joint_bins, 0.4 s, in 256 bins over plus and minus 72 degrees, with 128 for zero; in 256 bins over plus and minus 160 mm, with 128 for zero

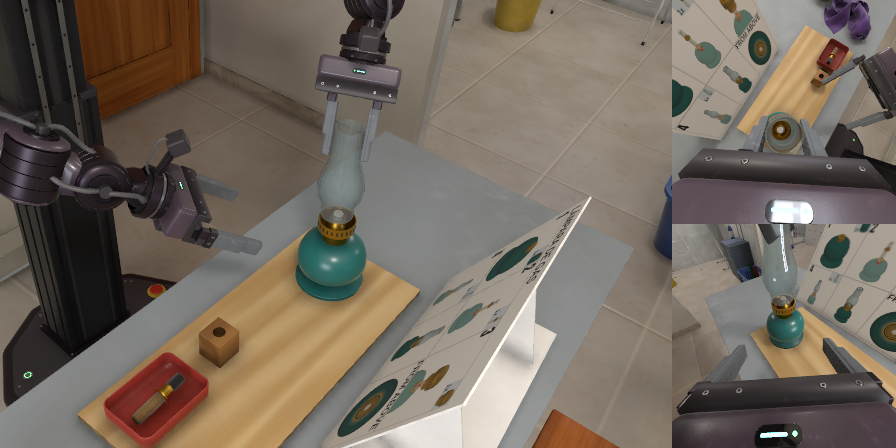R joints -5 30 -26 96 -36 -6 14, 439 -37 168, 43 75 -50, 87 -49 0, 110. L joints 44 41 -52 98 -67 -21 63, 519 88 270, 25 -44 -87, -87 -50 1, 44. Torso joints 944. Base. Camera 940 -553 784, -42 64 -65, 78 62 11

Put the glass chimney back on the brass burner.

128 128 128 128 128 128 128 255 128 128 128 128 128 128 128 81 128 128 128 128
